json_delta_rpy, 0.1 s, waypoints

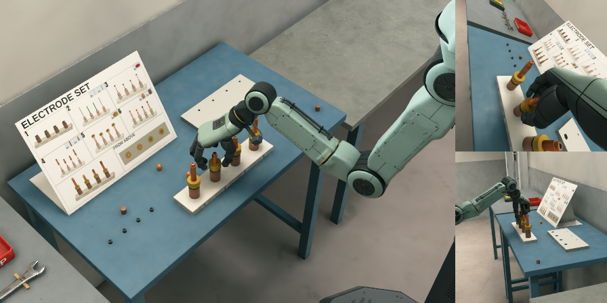R 598 161 91, 0 -1 -100, 77 64 0, 40, tips 19 26 149, 31 86 150, 8 85 150, -13 48 79. Base. Camera -164 1037 1402, 43 -52 -74, -77 -63 0

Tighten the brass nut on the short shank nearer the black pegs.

{"arm": {"position": {"x": 0.0, "y": -1.0, "z": -0.1}, "rotation": {"roll": 0.4, "pitch": 0.4, "yaw": 27.2}, "grip": 0.34, "thumb": {"thumb_x": 0.1, "thumb_y": 1.5, "thumb_z": 0.0}, "index": {"index_x": 0.0, "index_y": -1.7, "index_z": -0.4}, "middle": {"middle_x": 0.0, "middle_y": -0.1, "middle_z": -0.2}, "ring": {"ring_x": 0.0, "ring_y": 0.2, "ring_z": -0.6}}, "base": {"forward": -0.2, "left": 0.0, "turn_left": 0.0}}
